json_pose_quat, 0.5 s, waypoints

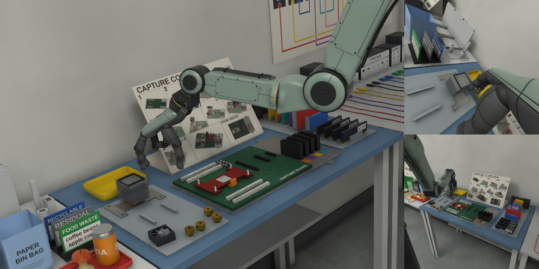R 630 293 910, -1 1 -100, 84 54 0, 87, tips 20 4 149, 31 110 150, 8 110 150, -13 48 79. Base. Camera -511 1007 1493, 74 -56 -36, -63 -76 -11
{"arm": {"position": [0.630, 0.293, 0.910], "rotation": [0.007, -0.479, -0.878, -0.001], "gripper": 0.087, "thumb": [0.020, 0.004, 0.149], "index": [0.031, 0.110, 0.150], "middle": [0.008, 0.110, 0.150], "ring": [-0.013, 0.048, 0.079]}, "base": [0.000, 0.000, 0.000]}

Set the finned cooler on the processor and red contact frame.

{"arm": {"position": [0.672, 0.373, 0.931], "rotation": [-0.001, -0.696, -0.718, 0.003], "gripper": 0.092, "thumb": [0.020, 0.001, 0.149], "index": [0.031, 0.111, 0.150], "middle": [0.008, 0.112, 0.150], "ring": [-0.013, 0.048, 0.080]}, "base": [0.000, 0.000, -0.001]}
